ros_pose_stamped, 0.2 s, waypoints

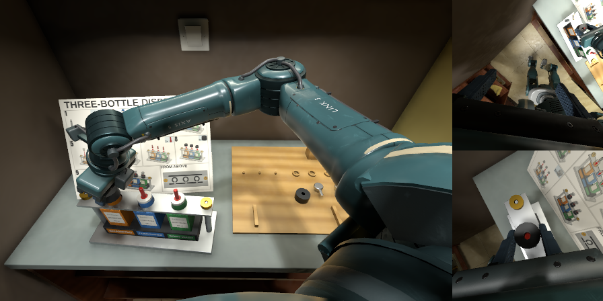R 500 -1 158, 35 24 -90, 62 -79 3, 42. L 331 253 542, 0 0 -100, 0 -100 0, 110. Base. Head -35 41. Camera 98 -49 549, 61 -43 -66, -58 -82 0
right_pose: {position: {x: 0.5005, y: -0.0014, z: 0.1576}, orientation: {x: -0.921, y: -0.321, z: -0.210, w: 0.059}}
right_gripper: {position: 0.0420}
left_pose: {position: {x: 0.3306, y: 0.2529, z: 0.5423}, orientation: {x: 1.000, y: 0.000, z: 0.000, w: 0.000}}
left_gripper: {position: 0.1100}
base: {forward: 0.0000, left: 0.0000, turn_left: 0.000}
head: {pan: -0.614, tilt: 0.721}

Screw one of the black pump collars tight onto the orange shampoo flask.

right_pose: {position: {x: 0.4997, y: 0.0003, z: 0.1546}, orientation: {x: -0.922, y: -0.322, z: -0.206, w: 0.061}}
right_gripper: {position: 0.0329}
left_pose: {position: {x: 0.3310, y: 0.2531, z: 0.5421}, orientation: {x: 1.000, y: 0.000, z: 0.000, w: 0.000}}
base: {forward: -0.0002, left: -0.0001, turn_left: 0.000}
head: {pan: -0.611, tilt: 0.720}
